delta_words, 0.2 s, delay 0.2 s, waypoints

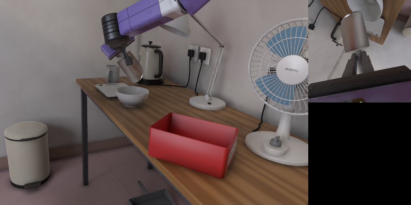R -125 131 985, -8 36 93, -71 63 -30, 16. Camera 370, 2 31 95, 100 -7 0

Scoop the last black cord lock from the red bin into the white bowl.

R right 40 up 10 near 60 tipnear 5 cw 15 tipleft 1 close 16
